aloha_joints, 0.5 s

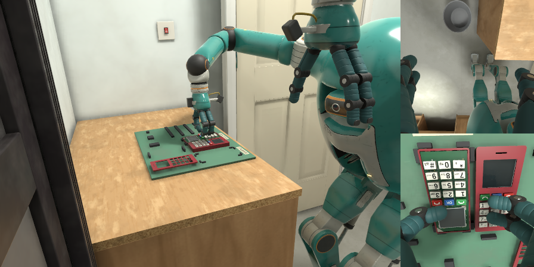R joints 112 85 -91 114 -80 72 138, 471 -272 39, -1 7 -100, -5 100 7, 48, tips 0 -33 130, 12 32 130, -12 31 131. L joints 137 84 -81 117 -61 98 -26, 414 217 243, 0 0 -100, 0 -100 0, 126, tips 0 75 145, 12 -74 147, -12 -74 147. Torso joints 384. Base. Camera 735 570 354, -27 -90 -33, -95 31 -5
[2.391, 1.464, -1.410, 2.038, -1.062, 1.702, -0.448, 1.00, 0.000, 0.075, 0.145, 0.012, -0.074, 0.147, -0.012, -0.074, 0.147, 1.957, 1.491, -1.588, 1.983, -1.402, 1.253, 2.403, 0.38, 0.000, -0.033, 0.130, 0.012, 0.032, 0.130, -0.012, 0.031, 0.131, 0.384, 0.000, 0.000, 0.000]

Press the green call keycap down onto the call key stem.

[2.391, 1.464, -1.410, 2.037, -1.062, 1.702, -0.448, 1.00, 0.000, 0.075, 0.145, 0.012, -0.074, 0.147, -0.012, -0.074, 0.147, 1.950, 1.475, -1.554, 2.009, -1.376, 1.278, 2.144, 0.38, 0.000, -0.033, 0.130, 0.012, 0.032, 0.131, -0.012, 0.031, 0.131, 0.384, 0.000, 0.000, 0.000]
